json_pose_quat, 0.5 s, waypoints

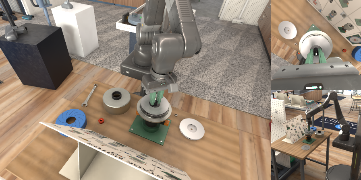R 478 206 175, 1 0 -100, 71 -70 1, 16. Base. Camera 884 291 614, -67 -28 -69, -42 91 4
{"arm": {"position": [0.478, 0.206, 0.175], "rotation": [0.003, 0.922, 0.387, 0.002], "gripper": 0.016}, "base": [0.000, 0.000, 0.000]}

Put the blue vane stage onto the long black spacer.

{"arm": {"position": [0.479, 0.206, 0.195], "gripper": 0.025}}
